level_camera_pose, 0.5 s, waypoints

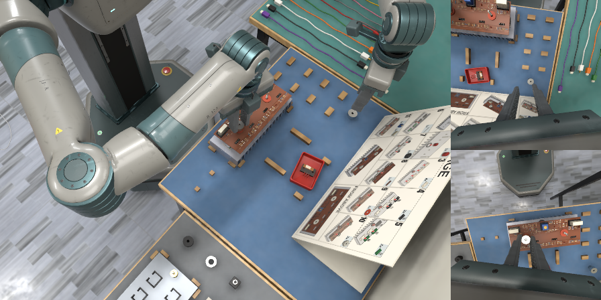R 37 824 426, 0 100 0, 82 0 57, 22. L 326 802 481, 0 100 1, 42 0 91, 35. Base. Camera 920, 0 92 40, 100 0 0
R509706356500600500582500557022 L582701370500600501542500591035 B500500500

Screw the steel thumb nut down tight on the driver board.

R509706356500600500589500454000
